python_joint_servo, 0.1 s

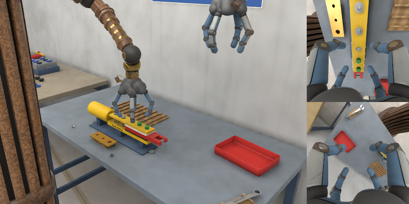R joints 72 88 -84 120 92 -96 -42, 569 -378 525, 0 0 -100, 0 100 0, 102, tips 0 -61 179, 61 0 179, 0 61 179, -61 0 179. L joints 20 80 -128 112 63 -60 -32, 469 14 164, 0 0 -100, 70 71 0, 104, tips 0 62 179, 62 0 179, 0 -62 179, -62 0 179. Torso joints 635. Base. Camera -339 -927 735, 65 65 -38, 71 -71 0
right.servo_j([1.254, 1.542, -1.461, 2.093, 1.599, -1.679, -0.732])
right.gripper.move(0.102)
right.move_thumb(0.000, -0.061, 0.179)
right.move_index(0.061, 0.000, 0.179)
right.move_middle(0.000, 0.061, 0.179)
right.move_ring(-0.061, 0.000, 0.179)
left.servo_j([0.356, 1.404, -2.240, 1.954, 1.107, -1.043, -0.566])
left.gripper.move(0.104)
left.move_thumb(0.000, 0.062, 0.179)
left.move_index(0.062, 0.000, 0.179)
left.move_middle(0.000, -0.062, 0.179)
left.move_ring(-0.062, 0.000, 0.179)
torso.move(0.635)
base.move(0.000, 0.000, 0.000)

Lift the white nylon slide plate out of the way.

left.servo_j([0.350, 1.378, -2.252, 1.925, 1.090, -1.032, -0.572])
left.move_thumb(0.000, 0.061, 0.179)
left.move_index(0.063, 0.000, 0.179)
left.move_middle(0.000, -0.061, 0.179)
left.move_ring(-0.063, 0.000, 0.179)
